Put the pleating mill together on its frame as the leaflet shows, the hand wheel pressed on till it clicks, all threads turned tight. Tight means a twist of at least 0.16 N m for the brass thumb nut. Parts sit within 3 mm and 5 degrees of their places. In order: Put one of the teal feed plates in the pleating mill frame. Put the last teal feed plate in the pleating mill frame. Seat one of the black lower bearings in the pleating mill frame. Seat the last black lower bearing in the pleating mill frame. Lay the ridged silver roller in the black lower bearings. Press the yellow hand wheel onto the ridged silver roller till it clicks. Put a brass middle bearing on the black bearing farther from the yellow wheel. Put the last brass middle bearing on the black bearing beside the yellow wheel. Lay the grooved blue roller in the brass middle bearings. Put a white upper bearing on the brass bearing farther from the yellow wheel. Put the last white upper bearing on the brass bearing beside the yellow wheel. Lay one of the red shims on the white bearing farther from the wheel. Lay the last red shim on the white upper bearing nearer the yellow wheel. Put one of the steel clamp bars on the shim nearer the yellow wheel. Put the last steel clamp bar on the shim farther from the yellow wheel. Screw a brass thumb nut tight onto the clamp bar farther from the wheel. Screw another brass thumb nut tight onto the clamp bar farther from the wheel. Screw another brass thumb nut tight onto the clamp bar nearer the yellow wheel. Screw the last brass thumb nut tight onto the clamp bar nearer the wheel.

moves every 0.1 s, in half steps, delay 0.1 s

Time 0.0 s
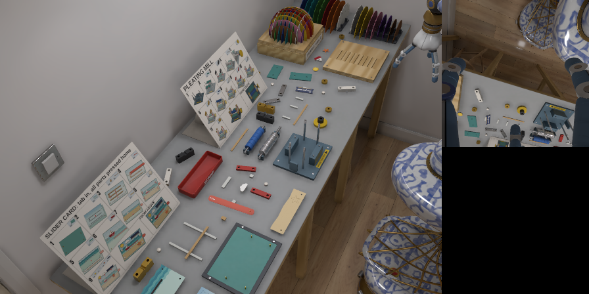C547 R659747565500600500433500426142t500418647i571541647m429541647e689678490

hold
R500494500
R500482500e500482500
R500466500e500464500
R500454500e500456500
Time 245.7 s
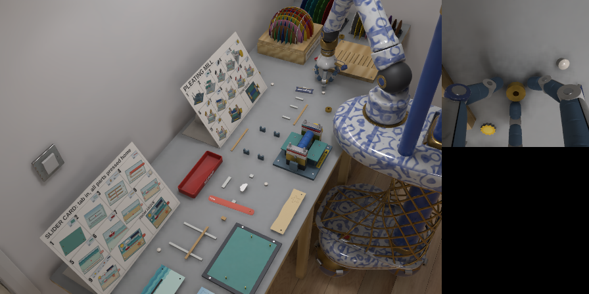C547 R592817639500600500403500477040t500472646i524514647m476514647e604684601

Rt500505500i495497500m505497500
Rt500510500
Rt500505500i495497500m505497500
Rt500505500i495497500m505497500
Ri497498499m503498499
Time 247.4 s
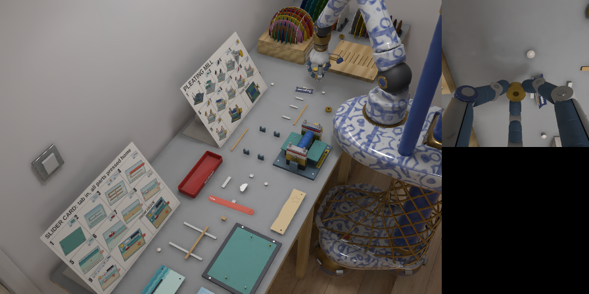C547 R582805633500600501410500457022t500482646i517510646m483509646e604674589

R452462403498434500500
R458468405498432498500
R462470407498432500500
R464470407498434500500
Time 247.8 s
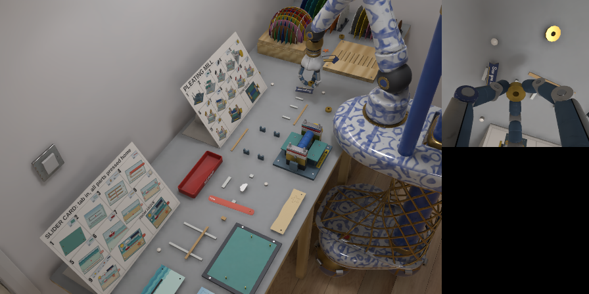C547 R570795609500600501446501416022t500482646i516510646m483509646e605667576

R466472410498434500500
R468476410498434500500
R470478410498434500500
R472478412498434500500
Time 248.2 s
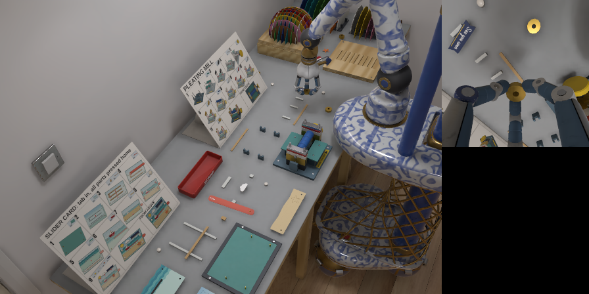C547 R562789590500600501493501400022t500482646i516510646m483509646e607663566

R472478410498434500500
R472480408496434500500
R472482408496434500500
R474482406498434500500t500510495i488493494
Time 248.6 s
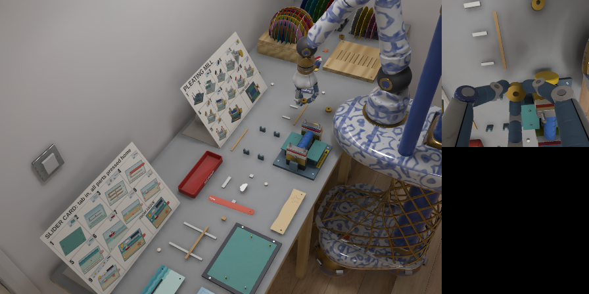C547 R556785570500600501541501409022t500482646i516510646m483509646e609661558

R475482402498434500500
R475484396498434500500
R477486392498434500500e483502481
R480488386496434500500e477504480
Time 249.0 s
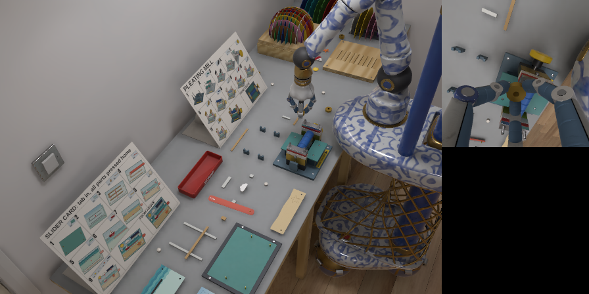C547 R551781549500600502580501440021t500482646i517510646m483510646e607660554

R484492381496434500500
R494500379498440500500
R504510388498450500500
R513520423496466500500
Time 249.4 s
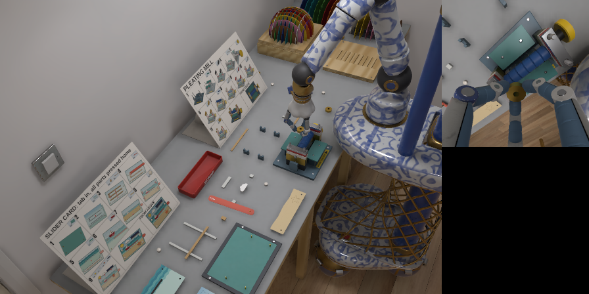C547 R548779524500600502599500483021t500482646i517510646m483510646e601662550

R515524459496480500500
R511516485498492500500
hold
hold
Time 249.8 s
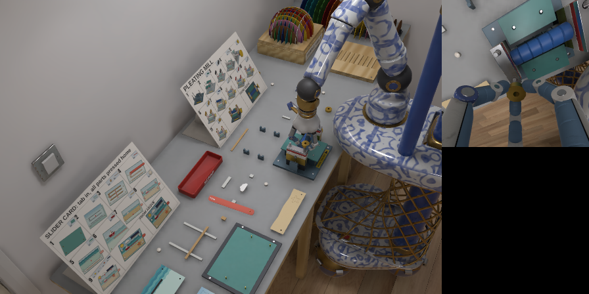C547 R550783512500600501600500501021t500482646i517510646m483510646e596664548

hold
Rm512495495
R500500500
R498504500
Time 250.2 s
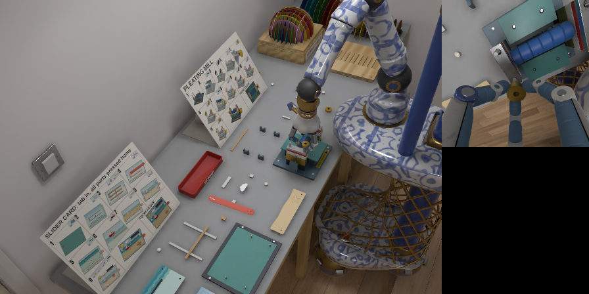C547 R550783512500600500600500501021t500482646i517510646m483510646e596664548

R498508500
R498508500
R498508500498500500500t500506498i491495496m508496497
R498510498
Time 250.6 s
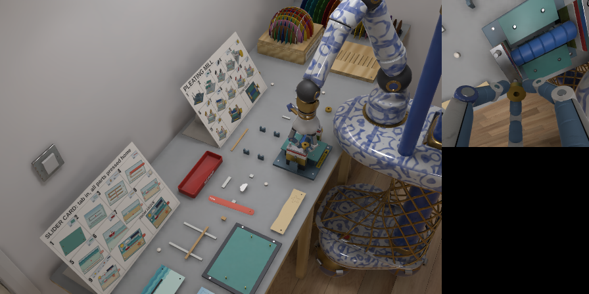C547 R550785512500600500600500501021t500483645i517510646m483510646e594664548

R500510500
R500508500
R500508500
R500510500
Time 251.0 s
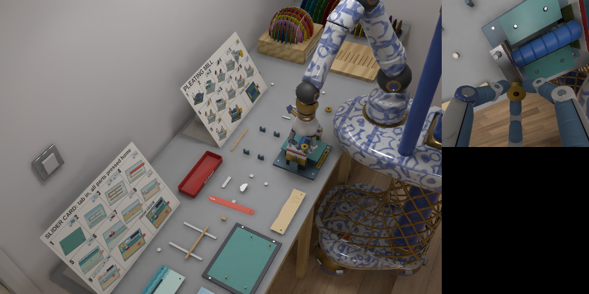C547 R549787512500600500600500501022t500482646i517510646m483510646e592665548

R502510500
R500510500
R500508500
R500498500t500508496i489494494m510495495
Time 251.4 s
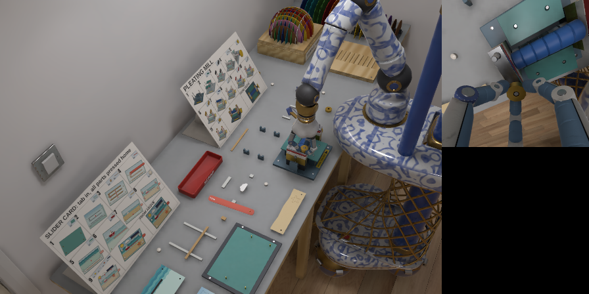C547 R549789512500600500600500501022t500482646i517510646m483510646e590666548

Ri488493494m511495495
hold
hold
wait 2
R502500500500548500500t500507497i490495495m508496496
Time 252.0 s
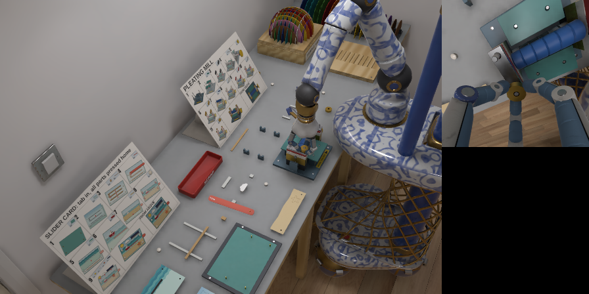C547 R549789512500600500600500501022t500483646i517510646m484510646e591666548

R502500500502596500500t500506498i491495496
R502500500502616500500t500507497i490495495
R500500500500618500500t500508496i488495495m509495496
R500500500500618500500t500510495i487495494m510495495
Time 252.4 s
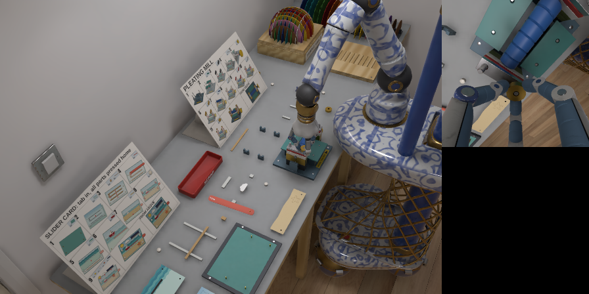C547 R549789512500600500585500448022t500482646i517509646m484510646e592665544

R500500498500618500500i486494493m511494494
R500500498500618500500m511494495
R500500498500618500500
R500500498500618500500
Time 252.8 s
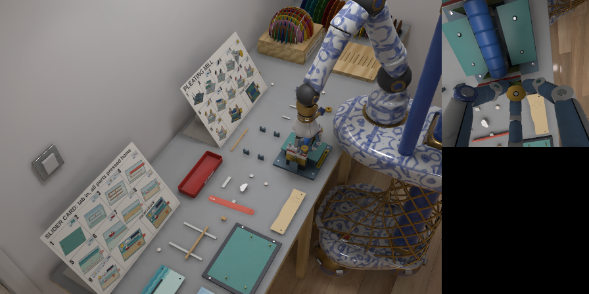C547 R549789512500600500525500403021t500482646i517509646m484510646e594664540

R500500498500618500500
R498500498500618500500
R498500498500618500500
R498500498500618500500
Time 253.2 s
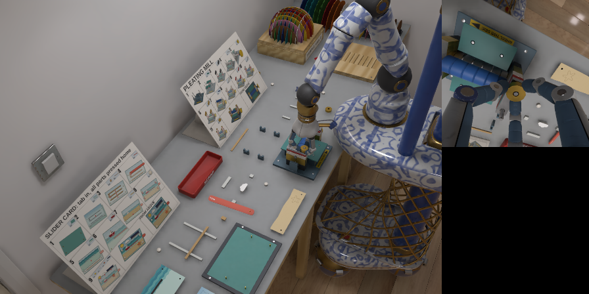C547 R550789512500600500441500419021t500482646i517509646m484509646e596664536

R498500498500618500500
R498500498500618500500
R496500498500618500500
R496500500500618500500
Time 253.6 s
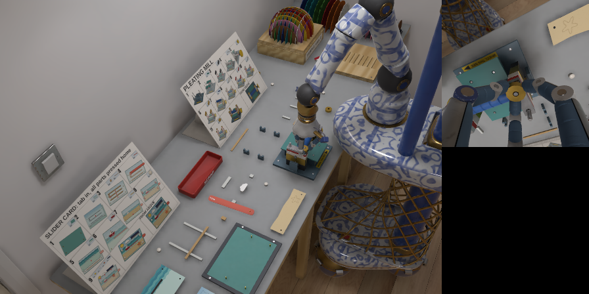C547 R550789512500600500400500505021t500482646i517509646m484509646e598664532

R496500500500618500500
R498500500502618500500
R498500500502618500500
R496500500500618502500
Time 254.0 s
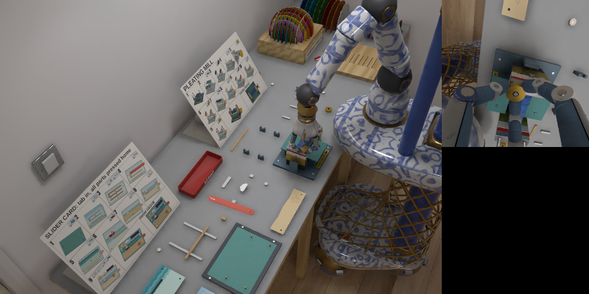C547 R550789512500600500440500580021t500482646i516509646m483509646e599664529

R498500502500618502500
R498500502502616500500e510504473
R498500502502618500500
R498500502500618500500
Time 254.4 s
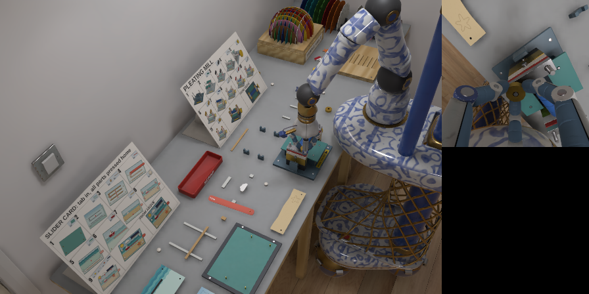C547 R550789512500600500523500597021t500482646i516509646m483509646e600664524

R498500502500618500500
R498500502502618500500
R500502502502616500500t500508497i491495496m509496496e515510453
R502502504502604500500t500502499i497498499m503498499e525522420
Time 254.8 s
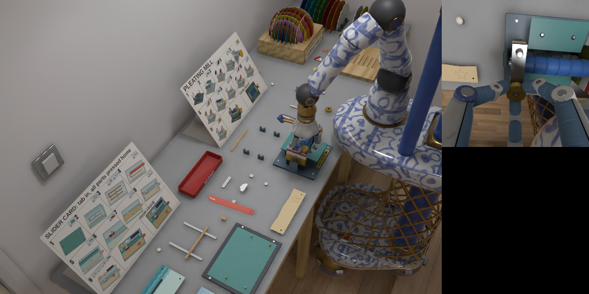C547 R549789512500600499590500544021t500482645i516510646m483510646e602665519

R502502504502584500500t500499500i501500500m499500500e535540390
R500500502502548500500t500499500i501501500m499501500e528536418
Rt500499500i502501500m499501500
R500500502500502500500t500498500i502501500m498501500
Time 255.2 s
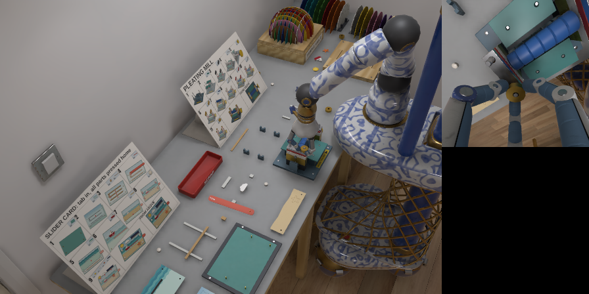C547 R550789512500600500599500486025t500480646i518510646m481510647e608671502

Rt500497500i502502500m498501500
Ri502501500
R500500500500470500500t500498500m498501500e503504492
R500500500500424500500t500498500i502501500
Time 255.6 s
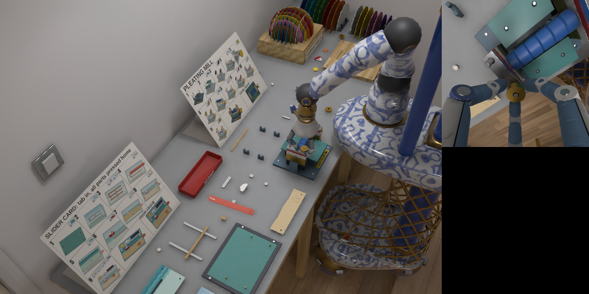C547 R550789512500600500599500485030t500477646i520512646m479511647e608671502

R500500500500392500500m499501500
R500500502500384500500t500498501
R500500500500384500500i501500501
R500500498498384500500
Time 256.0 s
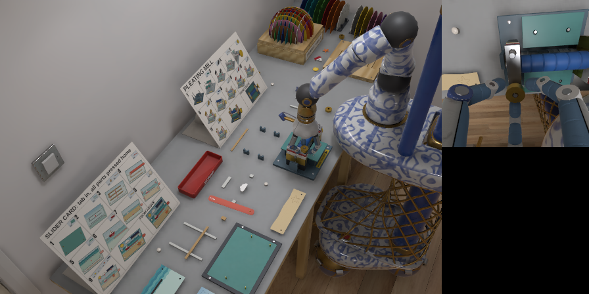C547 R549789512500600500586500551034t500475646i521513646m478512647e606669507

R500498500498384500500
R500498502500384500500
R500500500500384500500
R500500500498384500500
